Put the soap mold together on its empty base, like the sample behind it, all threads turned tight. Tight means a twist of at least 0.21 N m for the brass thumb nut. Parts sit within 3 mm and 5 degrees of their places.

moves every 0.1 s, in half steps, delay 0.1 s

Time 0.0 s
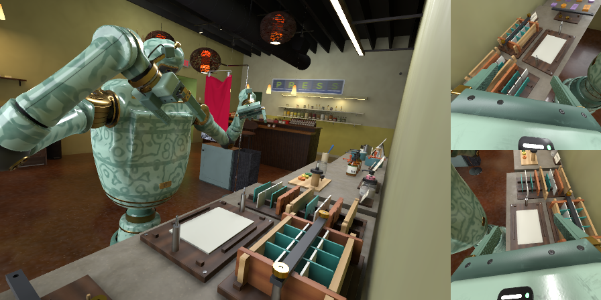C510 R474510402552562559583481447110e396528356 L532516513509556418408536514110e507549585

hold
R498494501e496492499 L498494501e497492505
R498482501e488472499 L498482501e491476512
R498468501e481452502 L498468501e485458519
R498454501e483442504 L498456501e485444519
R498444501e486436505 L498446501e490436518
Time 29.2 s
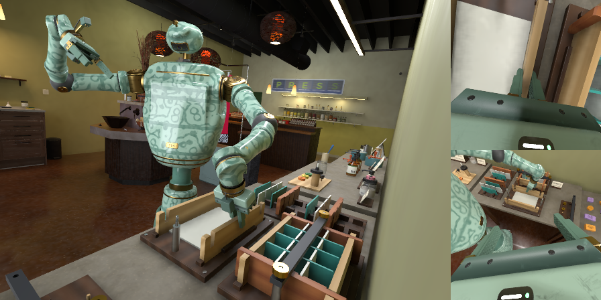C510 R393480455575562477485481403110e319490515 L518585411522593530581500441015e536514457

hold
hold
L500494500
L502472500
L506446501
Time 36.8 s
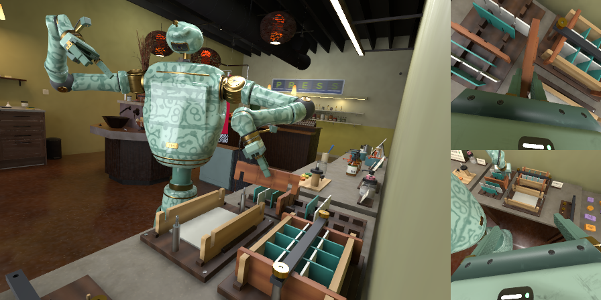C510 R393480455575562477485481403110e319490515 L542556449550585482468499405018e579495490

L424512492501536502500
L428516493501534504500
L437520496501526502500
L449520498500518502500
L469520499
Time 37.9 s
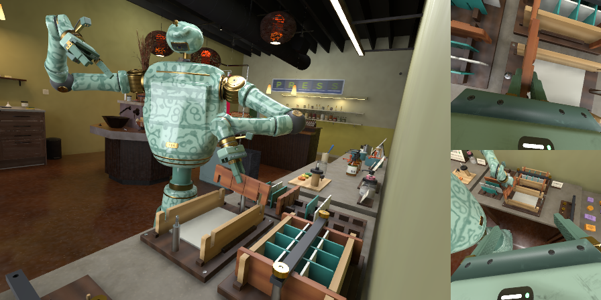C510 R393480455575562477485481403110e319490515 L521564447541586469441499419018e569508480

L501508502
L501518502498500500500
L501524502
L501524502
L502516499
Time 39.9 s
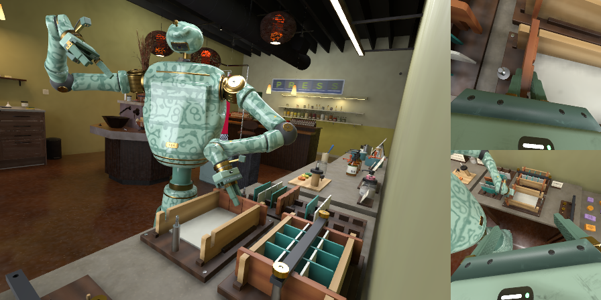C510 R393480455575562477485481403110e319490515 L521585447549579464441499419018e562521482

hold
L500502500500500500510
L500502500500500500506
L500496500
L500468500
L502440500500496502500
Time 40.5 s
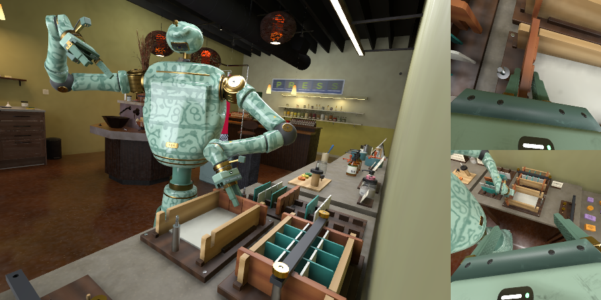C510 R393480455575562477485481403110e319490515 L521585447549579464441499419024e562521482

L502422500501484502500
L506416499503472503500e503462470
L509418498503466505500e502440455
L515424497503462505500e507420452
L527428498503460505500e514412466
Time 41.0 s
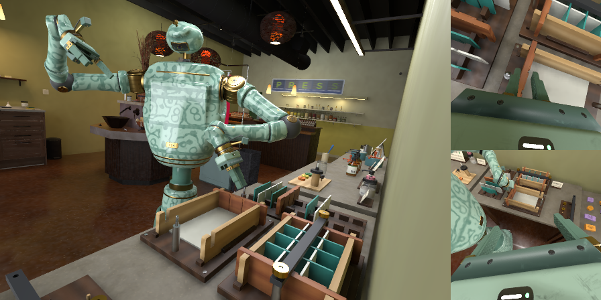C510 R393480455575562477485481403110e319490515 L522565447551582475458499409024e564507474

L539434501503460505500e524414487
L553454508503460507500
L564474517503460507500
L570496525501462506500
L571510529501462504500
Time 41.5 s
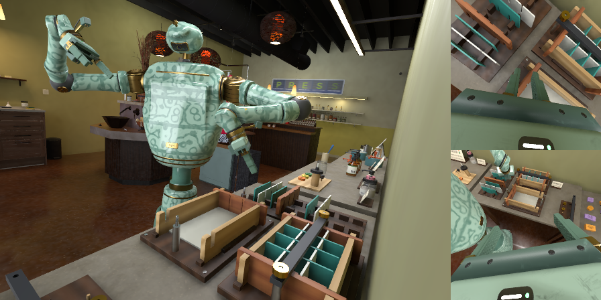C510 R393480455575562477485481403110e319490515 L534553449552585495491499400024e574493480

L568522534501462504500
L564524535499462506500
L563526539499462506500
L560526541499462506500
L559524545499462506500
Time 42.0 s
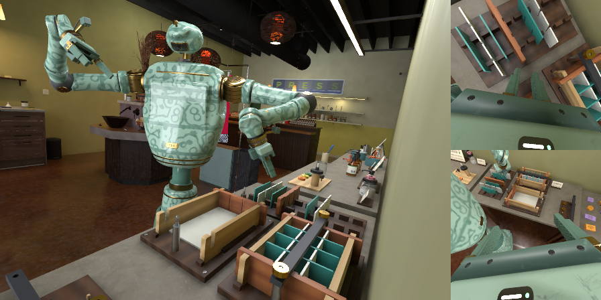C510 R393480455575562477485481403110e319490515 L552559458546588512526499403024e582487494

L557522546497462505500
L557520548497464505500
L554518550497464505500
L554516552497462505500
L553514554497462505500
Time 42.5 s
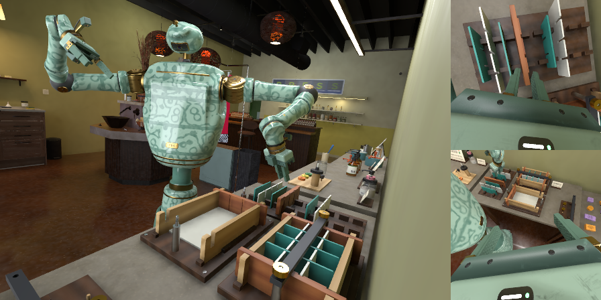C510 R393480455575562477485481403110e319490515 L565564469537590522553499415024e585479505

L549516553497464505500
L542520549495466505500
L528530537495472503500
L519540525498478501500
L507536512500488502500
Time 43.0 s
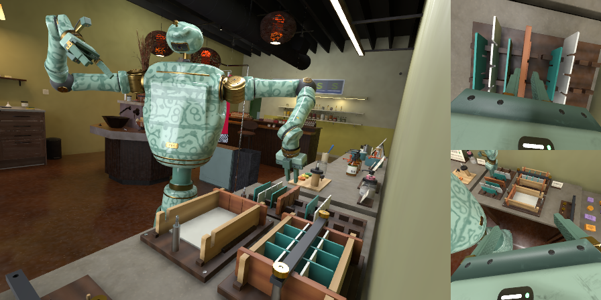C510 R393480455575562477485481403110e319490515 L577571482524593529578499438024e586472515

L503526505
L500512502500498500500
hold
hold
hold
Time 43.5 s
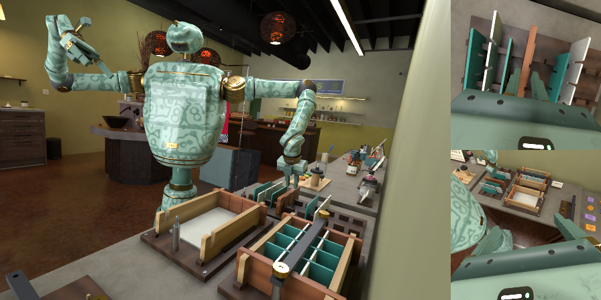C510 R393480455575562477485481403110e319490515 L578576483522593530581500441024e586474513

L499518496498502501514
L497536493
L497546495
L498546500
L500538502
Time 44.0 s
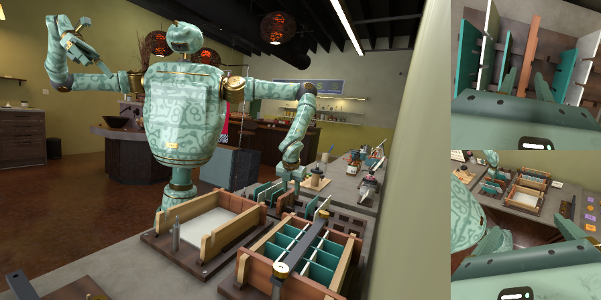C510 R393480455575562477485481403110e319490515 L577583482522593529580500441038e586477510

L500524500
L500510500
hold
hold
L500500500500500500462
hold
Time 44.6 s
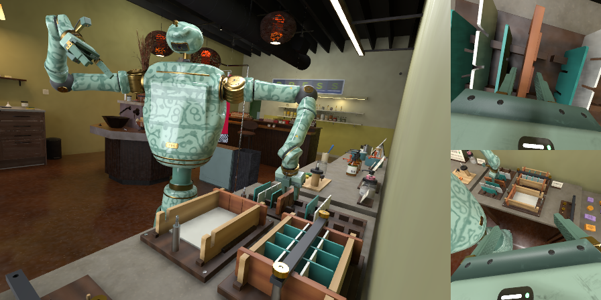C510 R393480455575562477485481403110e319490515 L577588482522593529580499441038e586480507

hold
hold
L500496500
L500478500
L498454500
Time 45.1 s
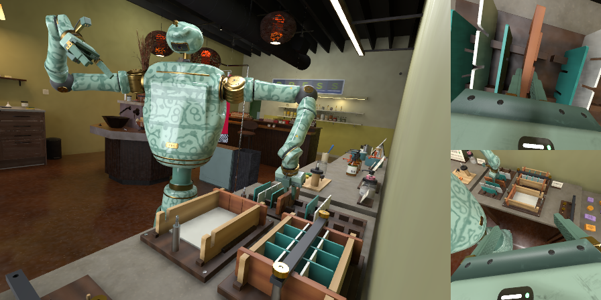C510 R393480455575562477485481403110e319490515 L577587482522593529580500441018e586480507

L490430491500494500500
L477418482500486500500
L459418466498476501500
L443428454498468501500
L431440443500462500500
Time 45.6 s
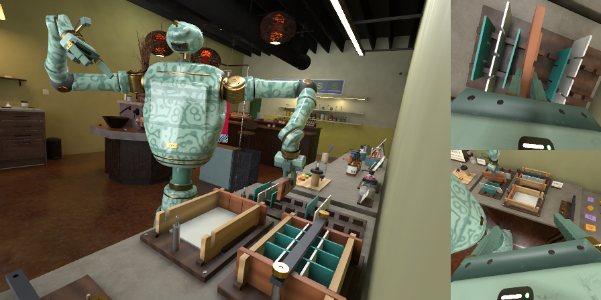C510 R393480455575562477485481403110e319490515 L571569477518594530587499451018e586473513

L424452437500462500500
L421462432498462501500
L419468432498462501500
L417476431498462501500
L417480431498462500500
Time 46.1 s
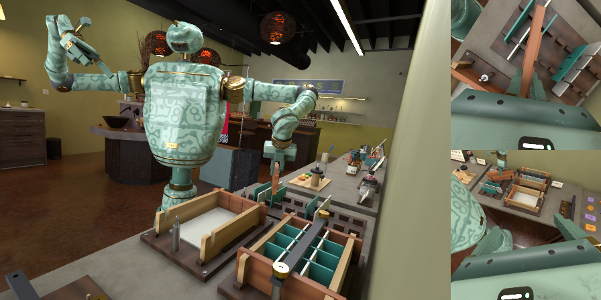C510 R393480455575562477485481403110e319490515 L551558460506594533599500483018e585480502

L418484429496464499500e471538432
L416488429496462499500e467528431
L416490429496462501500e463524432
L416494429496462501500e456528432
L416496429496462499500
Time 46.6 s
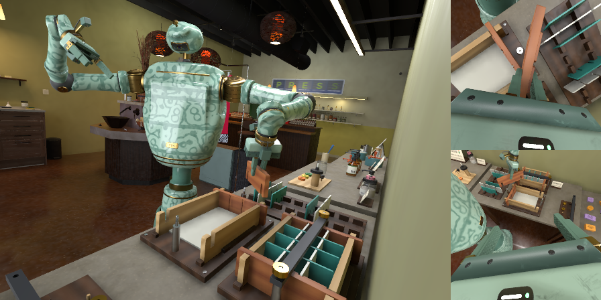C510 R393480455575562477485481403110e319490515 L530554442494595531598500518018e577490484

L418498429496464499500
L418500429496464499500
L418504429496462499500
L418506429496462499500
L418508427496462499500
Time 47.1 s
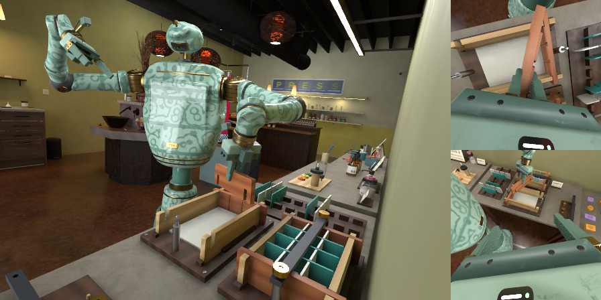C510 R393480455575562477485481403110e319490515 L506555421484595526585500552018e559497464

L418510427496462499500
L420514428494462499500
L423516433494464499500
L429520436496468499500
L442522447496478499500
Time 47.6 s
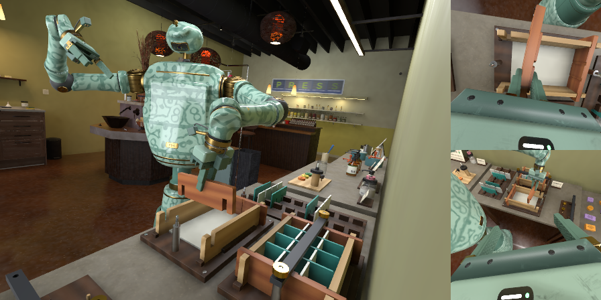C510 R393480455575562477485481403110e319490515 L487558405479596519566500575018e543499454

L458524461496486499500
L478522478
L494520492
hold
hold
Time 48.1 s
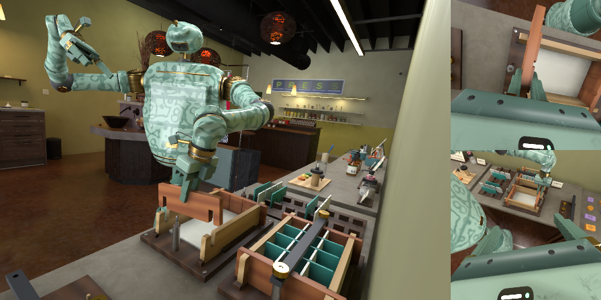C510 R393480455575562477485481403110e319490515 L479563398478596516559501580018e530501450

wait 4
L501500502
hold
hold
hold
L500506502501498502500
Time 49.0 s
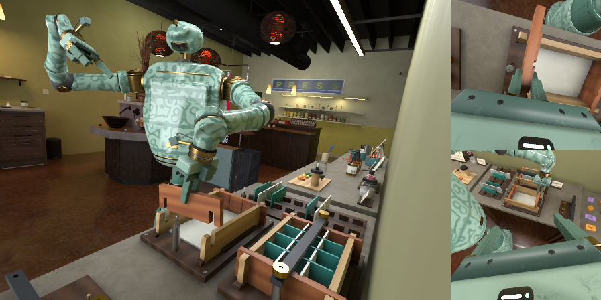C510 R393480455575562477485481403110e319490515 L479564398478596516559501580018e531502450

L500516502
L500524502
L500524500
L498516501
L497508503
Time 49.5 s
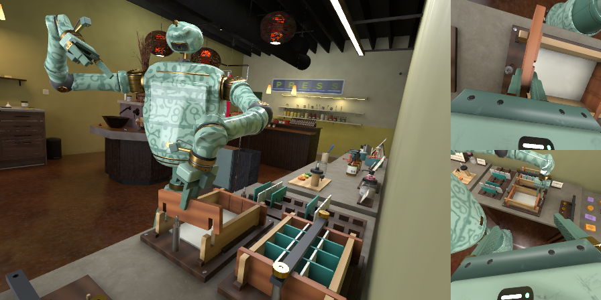C510 R393480455575562477485481403110e319490515 L479569398476596516559501581018e529504450

L497504505
L497504503501500502500
L500506500504500507500
L502512499507500512500
L505522497508500510500
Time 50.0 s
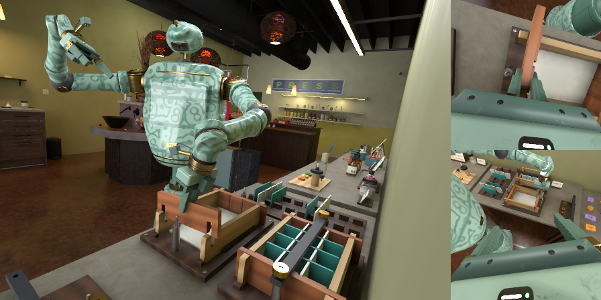C510 R393480455575562477485481403110e319490515 L479571398472594519559501581018e528506451

L507530497506500508500
L504538499
L502542500
L500538500
L500534500
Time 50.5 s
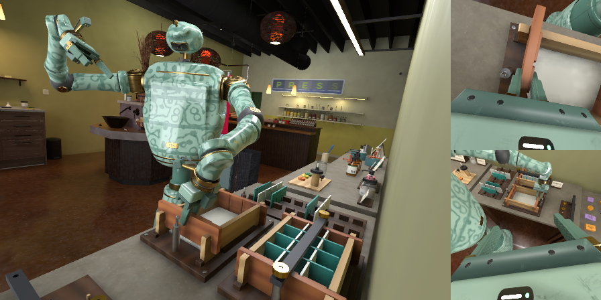C510 R393480455575562477485481403110e319490515 L479580398469592522559501581018e523510451

L500524500
L500516500
hold
hold
hold
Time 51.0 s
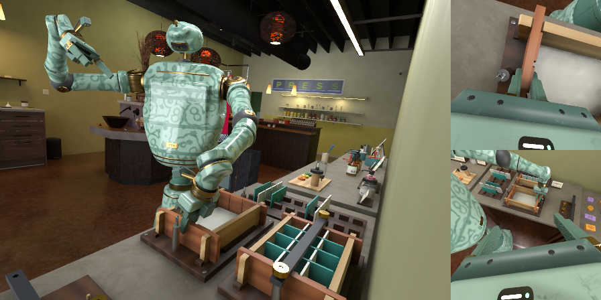C510 R393480455575562477485481403110e319490515 L479585397469593522559501581018e518512451

L501500502500500500510
L501500502500500500506
hold
hold
L500482500
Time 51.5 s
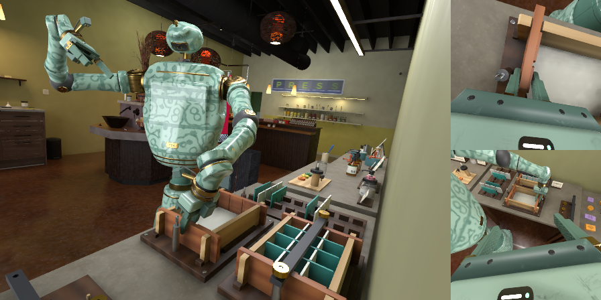C510 R393480455575562477485481403110e319490515 L479585398469592522559501581024e519512451

L500454500
L511426505500506502500
L527410515501516502500
L549414526503526503500
L571432537505532503500
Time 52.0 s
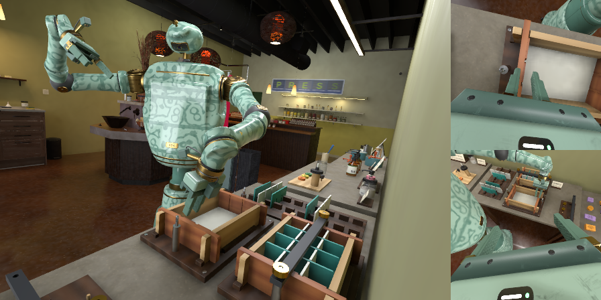C510 R393480455575562477485481403110e319490515 L483570399470592524564501576024e528508451

L592456546507536504500
L601476550507538504500
L605492553507538504500
L604504555507538504500
L604512555507538504500
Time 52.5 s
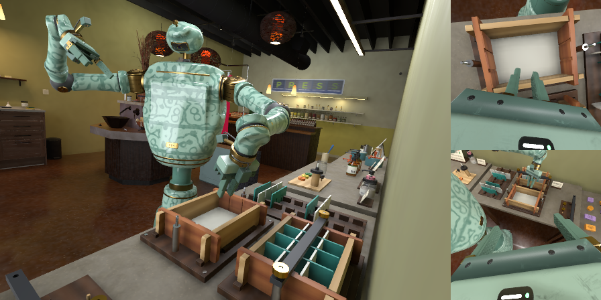C510 R393480455575562477485481403110e319490515 L510562413478590537587501549024e549503459

L604516555508538502500
L604518557508538502500
L604520557508536502500
L604520555506536501500
L602520555506536499500
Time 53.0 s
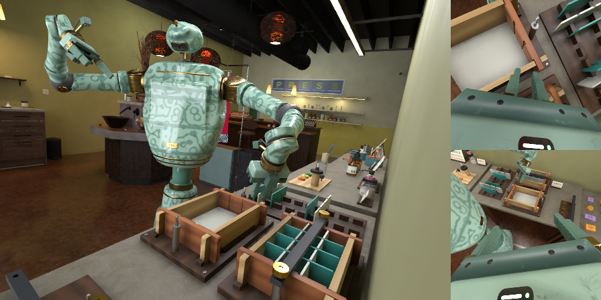C510 R393480455575562477485481403110e319490515 L537567427490588547598501518024e562502469

L602520555506538499500
L602518555506538499500
L602516555506536499500
L602514557506536499500
L602514557507536497500
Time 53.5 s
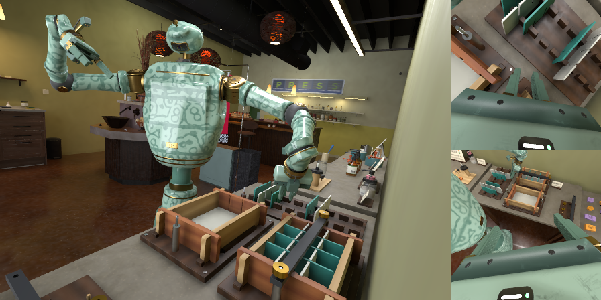C510 R393480455575562477485481403110e319490515 L561572440506586551599501488024e570501478

L602510555507536497500
L602508555505538497500
L602506555504538499500
L600504554504536499500
L595502551505532497500
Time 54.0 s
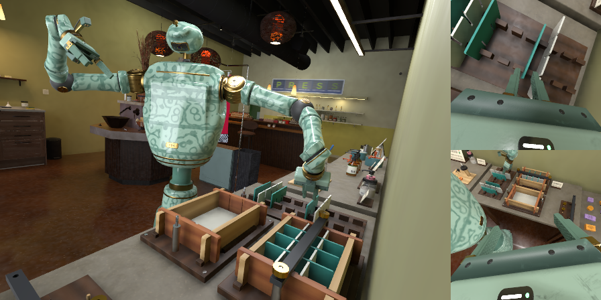C510 R393480455575562477485481403110e319490515 L590575456526583550588500453024e580495492

L582502546503526497500
L565504538502518499500
L545506527502510500500
L525508514500504500500
L511506507
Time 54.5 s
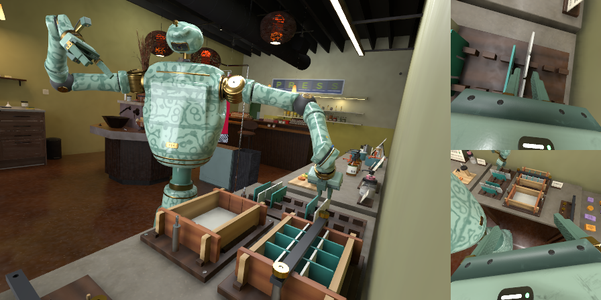C510 R393480455575562477485481403110e319490515 L605576464534581547581500441024e582490497

hold
L500500500
hold
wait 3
L498500500
hold
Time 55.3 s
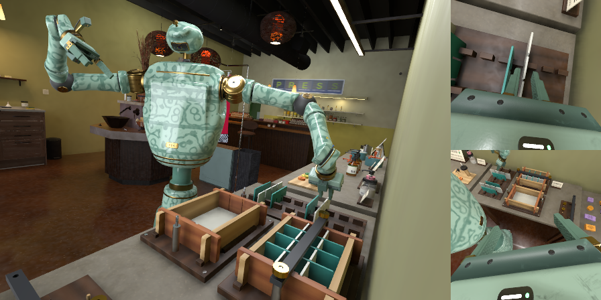C510 R393480455575562477485481403110e319490515 L606577464534582547581500441024e583490497

hold
hold
L498518500
L498536500
L500548500
L500546500
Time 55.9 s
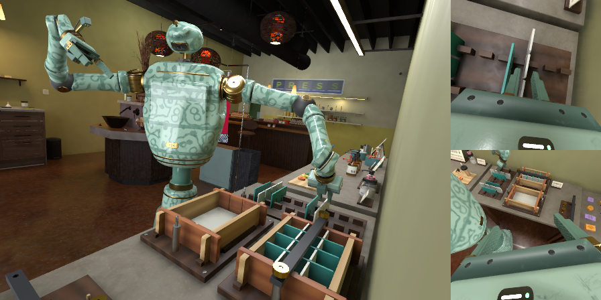C510 R393480455575562477485481403110e319490515 L606582464534582547581500441024e581494495

L500536500
L500524500
hold
hold
hold
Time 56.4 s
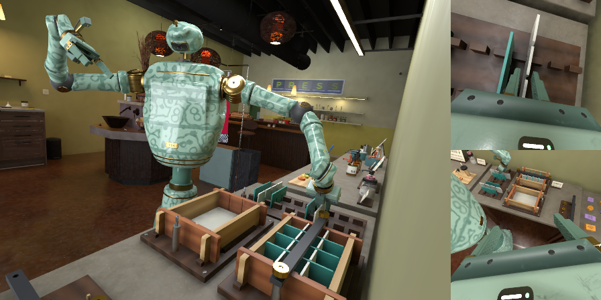C510 R393480455575562477485481403110e319490515 L606589464534582547581500441024e580498494

hold
L500500500500500500476
hold
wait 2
L500496502
L500478502
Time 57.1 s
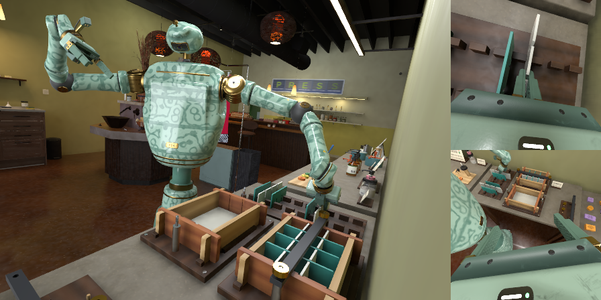C510 R393480455575562477485481403110e319490515 L606589464534582547581500441005e580499494

L498456500
L487438495
L472430487
L448434477
L425444468
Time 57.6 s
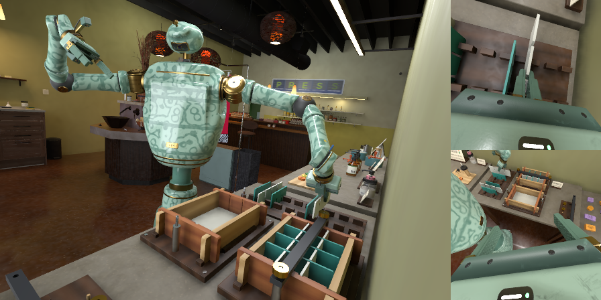C510 R393480455575562477485481403110e319490515 L602576462535582546581499441005e582490497

L411456461500500502500
L405466457
L401472456500500502500
L399478456498500501500
L399484458
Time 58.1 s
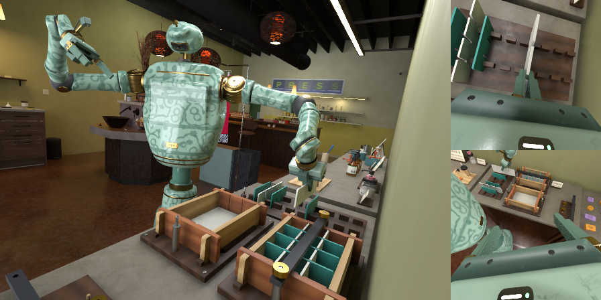C510 R393480455575562477485481403110e319490515 L581566453534582546580500441005e580493492

L401488458
L401490458500500502500
L401490456
L399492456498500501500
L399492456e448498434
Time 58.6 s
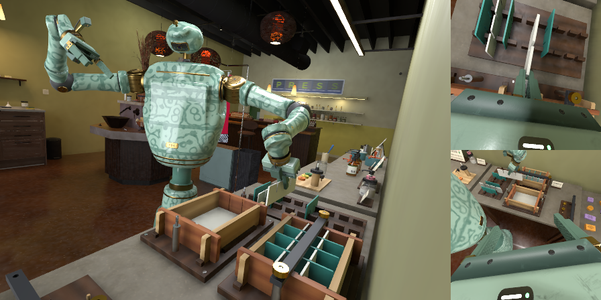C510 R393480455575562477485481403110e319490515 L555563442533583545580500441005e571500479

L401494458498500501500e443492435
L399494458e437490436
L399496458497500503500e432496441
L401496456
L407498460
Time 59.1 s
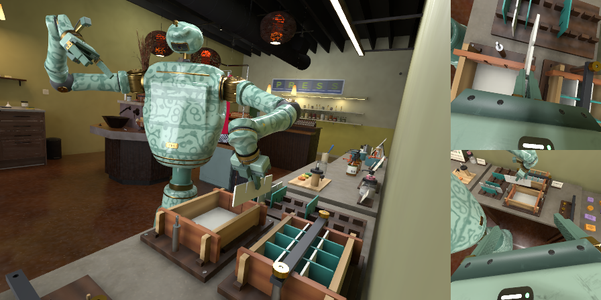C510 R393480455575562477485481403110e319490515 L526561429532584543580500441005e551499459

L414500463498500501500
L431506471
L447510479
L472514489
L491514496
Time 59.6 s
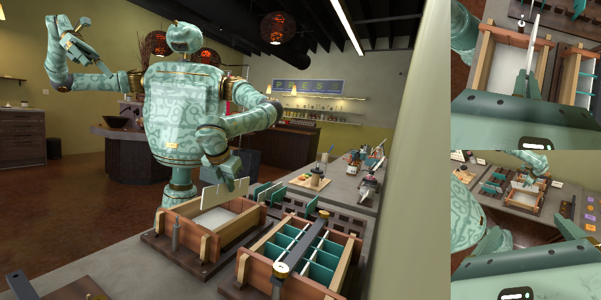C510 R393480455575562477485481403110e319490515 L508563421531585543581501441005e537500452

L500510500
hold
hold
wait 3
L501498502
hold
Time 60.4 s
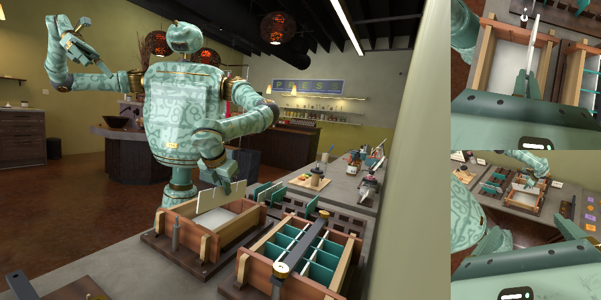C510 R393480455575562477485481403110e319490515 L507565421531585543581501441005e535502451

hold
hold
L500504500
L500512502
L500520502
L500520502
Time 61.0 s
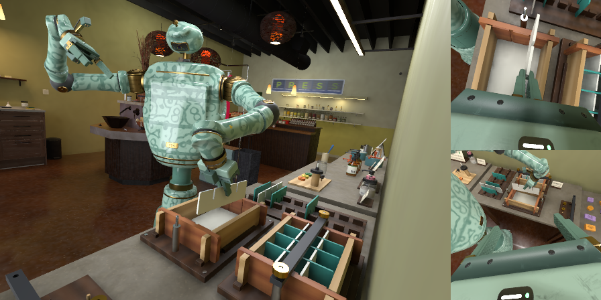C510 R393480455575562477485481403110e319490515 L507566421531585543581501441005e535503452

L501514502
L501508504
L503504505
L501504502502498499500
L500508500505498497500
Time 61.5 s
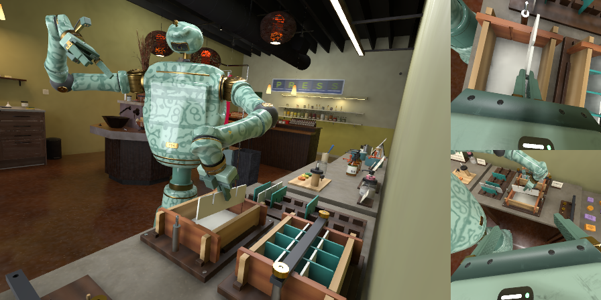C510 R393480455575562477485481403110e319490515 L507569421531585543581501441005e534505452

L498512500505500495500
L498522500505502495500
L499532498505500497500
L499540498502500499500
L498544500
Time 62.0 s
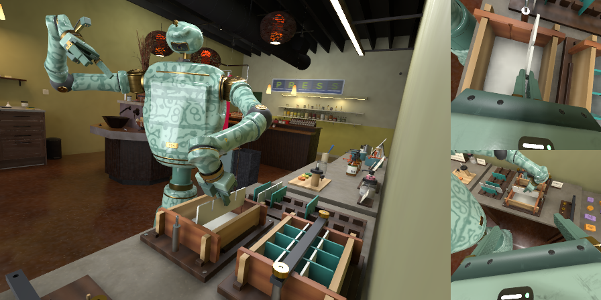C510 R393480455575562477485481403110e319490515 L507574421533582547581501441005e529508451

L500542500
L500536500
L500524500
L500516502
hold
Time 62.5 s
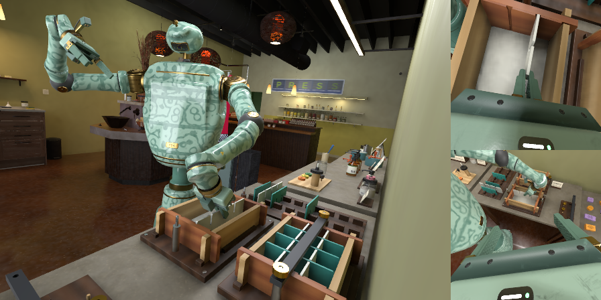C510 R393480455575562477485481403110e319490515 L506585421533582547581501441005e523514453

L500502500
hold
hold
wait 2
L500500500500500500519
hold
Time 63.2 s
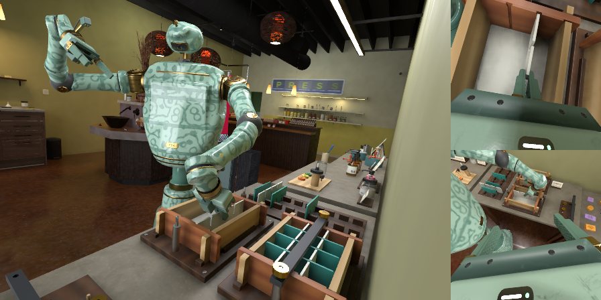C510 R393480455575562477485481403110e319490515 L506585421534581547581501441005e522514453

hold
hold
L501484502e512500503
L501458502
L509440512
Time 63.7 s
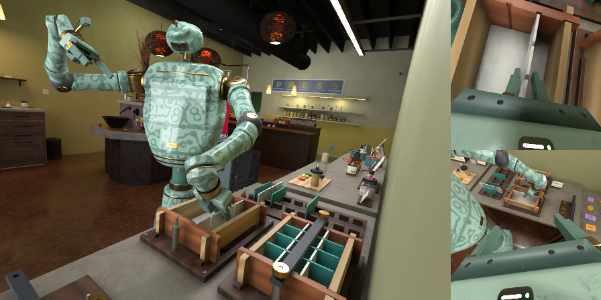C510 R393480455575562477485481403110e319490515 L506584421534581547581501441024e523515453

L524436530
L541446555500500500500
L554458576500500502500
L561468588500498502500
L566478594
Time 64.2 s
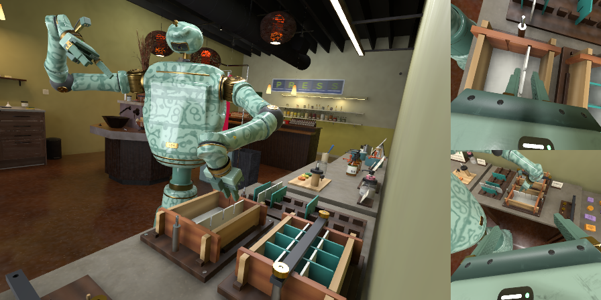C510 R393480455575562477485481403110e319490515 L514571431534582546580500440024e543506456

L566486594
L566492594500500500500
L566496596500500502500
L566500596
L568504594
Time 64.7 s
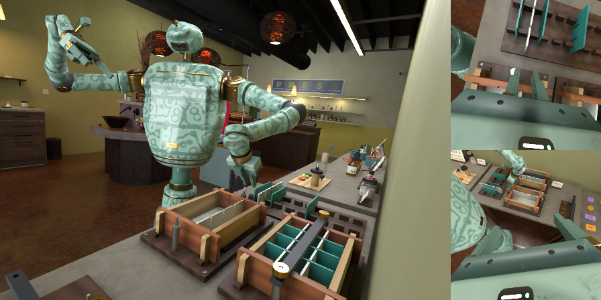C510 R393480455575562477485481403110e319490515 L530567454533584544580500441024e567499473

L566508594500498500500
L566510594500498502500
L566514594500500502500
L563518589
L560520584500500500500
